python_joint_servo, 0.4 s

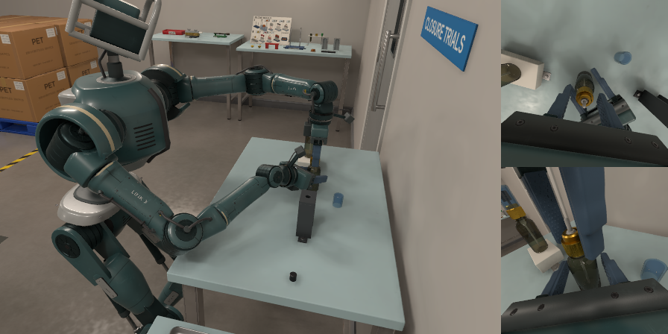R joints 52 5 -64 80 -149 29 18, 572 175 903, 57 76 -30, 80 -60 0, 59. L joints 95 27 -87 69 -87 96 -133, 568 168 962, -1 0 -100, 9 -100 0, 49. Torso joints 334. Base. Camera 607 -837 1456, -21 86 -47, 97 25 2
right.servo_j([0.907, 0.091, -1.120, 1.394, -2.596, 0.508, 0.309])
right.gripper.move(0.059)
left.servo_j([1.663, 0.475, -1.526, 1.200, -1.518, 1.684, -2.318])
left.gripper.move(0.049)
torso.move(0.334)
base.move(0.000, 0.000, 0.000)

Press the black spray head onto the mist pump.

right.servo_j([0.907, 0.090, -1.120, 1.392, -2.595, 0.507, 0.309])
left.servo_j([1.724, 0.460, -1.508, 1.171, -1.503, 1.749, -2.344])
